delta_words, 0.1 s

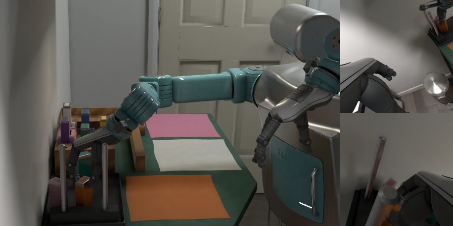R -179 531 1052, -12 95 -29, -92 0 38, 19, tips 15 29 124, 21 63 125, 3 62 125. L 230 373 881, 0 100 0, 88 0 47, 96, tips 15 12 123, 21 -106 124, 4 -106 125. Base. Camera 1416, 1 32 95, 100 -4 0

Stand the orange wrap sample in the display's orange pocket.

R up 9 close 15t501513496i500492497m500494498
